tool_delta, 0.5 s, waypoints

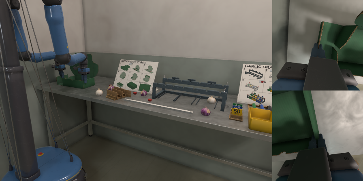R -456 374 1580, 0 100 -1, 91 0 -43, 9. L -726 369 1765, 7 99 15, 90 0 -43, 3. Base. Camera 435, 0 27 96, 100 -1 0

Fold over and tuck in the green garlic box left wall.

R499499507501500500491 L502499498501500500498 B500500500
